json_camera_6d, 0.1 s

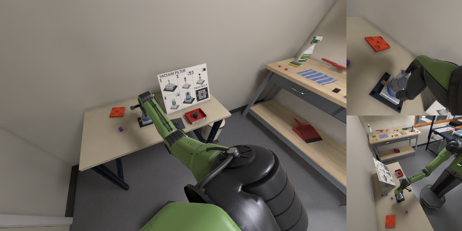R -201 -24 830, 0 67 74, -42 -67 61, 34, tips 15 13 125, 14 80 125, 6 44 70, -10 41 62. Head -38 48. Camera 1544, 0 -67 -74
{"arm": {"position": [-0.201, -0.024, 0.830], "rotation": [-0.907, 0.312, -0.283, -0.421, -0.675, 0.606], "gripper": 0.034, "thumb": [0.015, 0.013, 0.125], "index": [0.014, 0.080, 0.125], "middle": [0.006, 0.044, 0.070], "ring": [-0.010, 0.041, 0.062]}, "head": [-0.664, 0.838]}

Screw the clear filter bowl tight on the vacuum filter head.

{"arm": {"position": [-0.202, -0.024, 0.830], "rotation": [-0.907, 0.311, -0.283, -0.421, -0.674, 0.607], "gripper": 0.040, "thumb": [0.013, 0.009, 0.125], "index": [0.016, 0.083, 0.125], "middle": [0.006, 0.044, 0.070], "ring": [-0.010, 0.041, 0.061]}, "head": [-0.661, 0.838]}
